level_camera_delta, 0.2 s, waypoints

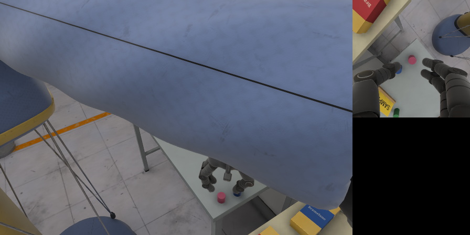R 89 667 457, -6 100 1, -96 -6 28, 50, tips 0 -37 177, 15 35 178, -15 35 178. Base. Camera 748, -5 65 76, 100 8 0

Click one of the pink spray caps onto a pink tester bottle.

R499502499500500500498t500503500i500498500m500497500 B500500500
